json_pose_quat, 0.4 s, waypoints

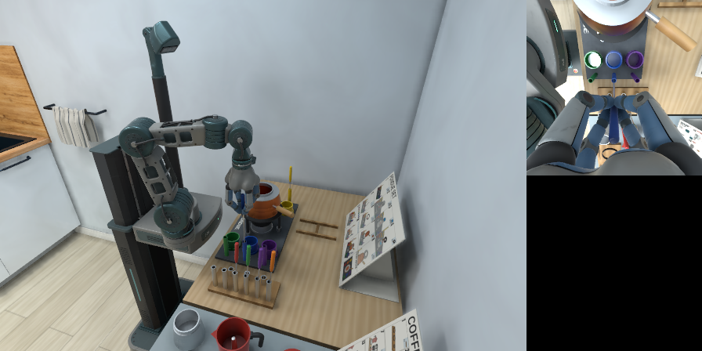R 360 -72 1106, -1 0 -100, 70 -72 0, 6, tips 0 -13 157, 12 0 157, 0 12 157, -13 0 157. Base. Camera 656 -794 1671, -26 83 -49, 95 30 0
{"arm": {"position": [0.360, -0.072, 1.106], "rotation": [0.000, -0.926, -0.377, 0.003], "gripper": 0.006, "thumb": [0.000, -0.013, 0.157], "index": [0.012, 0.000, 0.157], "middle": [0.000, 0.012, 0.157], "ring": [-0.013, 0.000, 0.157]}, "base": [0.000, 0.000, 0.000]}

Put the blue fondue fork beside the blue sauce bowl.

{"arm": {"position": [0.360, -0.072, 1.081], "gripper": 0.000, "thumb": [0.000, -0.003, 0.151], "index": [-0.006, 0.000, 0.146], "middle": [0.000, -0.005, 0.147], "ring": [0.005, 0.000, 0.147]}}
